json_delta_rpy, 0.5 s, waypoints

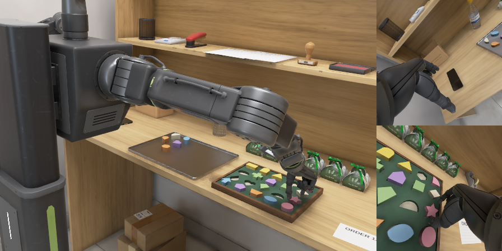R 443 -484 46, 0 0 -100, 95 -31 0, 26, tips 12 13 105, 13 66 105, 6 37 59, -8 33 52, -18 32 47. L 361 413 282, 0 0 -100, -100 0 0, 81, tips 13 10 103, 18 -89 104, 3 -90 105, -11 -90 102, -24 -88 86. Base. Camera -454 -818 552, 72 61 -33, 66 -75 5

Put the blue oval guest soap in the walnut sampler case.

{"right": {"position": {"x": 47.8, "y": 199.6, "z": 18.8}, "rotation": {"roll": -0.1, "pitch": 0.5, "yaw": -10.0}, "thumb": {"thumb_x": 0.1, "thumb_y": -0.2, "thumb_z": -0.3}, "index": {"index_x": 0.0, "index_y": 0.7, "index_z": -0.1}, "middle": {"middle_x": -1.0, "middle_y": -0.4, "middle_z": 2.7}, "ring": {"ring_x": 0.0, "ring_y": 0.6, "ring_z": 2.6}, "little": {"little_x": 0.1, "little_y": 0.4, "little_z": 2.0}}, "left": {"position": {"x": -0.1, "y": 0.2, "z": 0.0}, "rotation": {"roll": -0.1, "pitch": 0.0, "yaw": 0.0}}, "base": {"forward": -0.1, "left": -0.1, "turn_left": 0.0}}
